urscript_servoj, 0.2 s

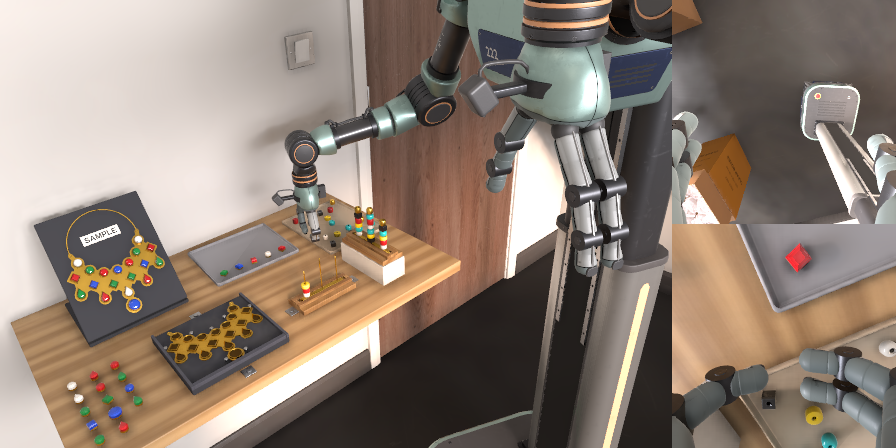R joints -3 29 84 29 -82 88, 391 -424 36, 0 0 -100, -1 -100 0, 21, tips 0 -20 130, 12 18 131, -12 19 131. L joints 16 99 128 -73 97 -52, 349 383 496, 0 0 -100, 0 -100 0, 126, tips 0 75 145, 12 -74 147, -12 -74 147. Torso joints 896. Base. Camera 630 745 739, -22 -84 -49, -95 29 -8
servoj([-0.0599, 0.5066, 1.4677, 0.5101, -1.4228, 1.5292]) # right
rq_move(212) # right
set_thumb([0.000, -0.020, 0.130]) # right
set_index([0.012, 0.018, 0.131]) # right
set_middle([-0.012, 0.019, 0.131]) # right
servoj([0.2827, 1.7311, 2.2423, -1.2695, 1.6943, -0.9034]) # left
rq_move(0) # left
set_thumb([0.000, 0.075, 0.145]) # left
set_index([0.012, -0.074, 0.147]) # left
set_middle([-0.012, -0.074, 0.147]) # left
set_torso([0.896])
set_base([0.000, 0.000, 0.0000])

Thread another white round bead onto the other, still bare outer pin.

servoj([-0.1477, 0.5761, 1.4849, 0.5832, -1.3546, 1.6541]) # right
servoj([0.2814, 1.7322, 2.2418, -1.2700, 1.6932, -0.9043]) # left
set_base([0.000, 0.000, -0.0003])
